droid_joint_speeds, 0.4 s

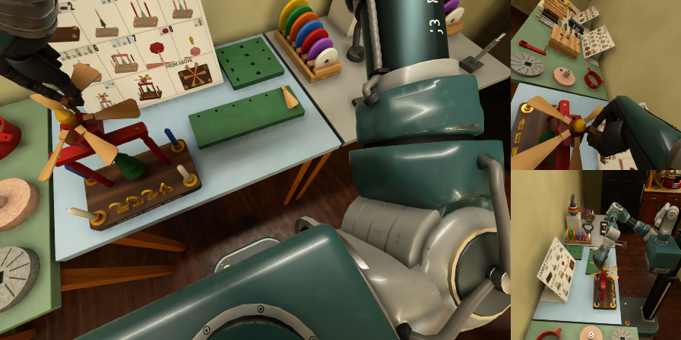R joints 117 19 -93 108 89 -58 37, 447 155 1081, 10 -1 -100, 53 85 4, 2, tips 15 34 124, 16 58 125, 7 44 66, -10 41 59, -21 41 54. Torso joints 626. Base. Camera 109 -26 1324, 38 -17 -91, -40 -92 0

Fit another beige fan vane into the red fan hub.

[0.04, -0.08, -0.05, 0.00, -0.03, -0.09, 0.04, 1.00, 0.000, 0.000, 0.000, 0.000, 0.000, 0.000, 0.000, 0.000, 0.000, 0.000, 0.000, 0.000, 0.000, 0.000, 0.000, 0.000, 0.000, 0.000, 0.000]
